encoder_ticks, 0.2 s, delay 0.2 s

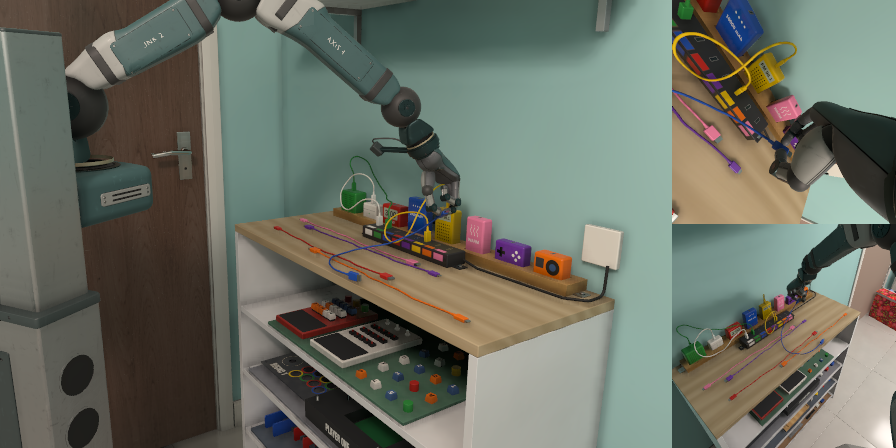R joints 55 50 79 18 -32, 445 -557 113, -26 -19 -95, 86 -49 -14, 2, tips 18 34 106, 19 57 108, 7 45 63. Torso joints 712. Base. Camera -671 -816 376, 89 39 -24, 41 -91 1
2673,2615,2952,2252,1685,2,18,34,106,19,57,108,7,45,63,712,0,0,2048

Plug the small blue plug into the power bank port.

2674,2693,2917,2138,1793,0,19,40,104,20,51,105,7,45,63,712,0,0,2048
